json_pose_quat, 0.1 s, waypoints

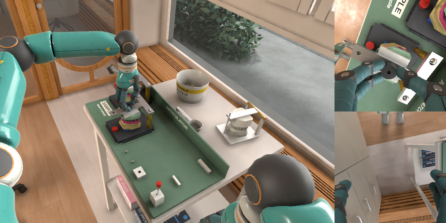R 436 -55 1081, 0 0 -100, 0 100 0, 126, tips 0 -75 146, 12 74 147, -12 74 147. L 429 529 990, 0 0 -100, 85 53 0, 17, tips 0 18 145, 12 -16 146, -12 -17 146. Camera 238 -143 1553, 35 68 -65, 91 -40 7
{"right": {"position": [0.436, -0.055, 1.081], "rotation": [0.001, 0.000, 1.000, 0.000], "gripper": 0.126, "thumb": [0.000, -0.075, 0.146], "index": [0.012, 0.074, 0.147], "middle": [-0.012, 0.074, 0.147]}, "left": {"position": [0.429, 0.529, 0.990], "rotation": [0.001, 0.484, 0.875, -0.002], "gripper": 0.017, "thumb": [0.000, 0.018, 0.145], "index": [0.012, -0.016, 0.146], "middle": [-0.012, -0.017, 0.146]}}

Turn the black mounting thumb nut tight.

{"right": {"rotation": [0.001, 0.002, 1.000, 0.000]}, "left": {"position": [0.430, 0.528, 0.989], "rotation": [0.000, 0.694, 0.720, -0.002], "gripper": 0.003, "thumb": [0.000, 0.009, 0.142], "index": [0.012, -0.009, 0.144], "middle": [-0.012, -0.011, 0.144]}}
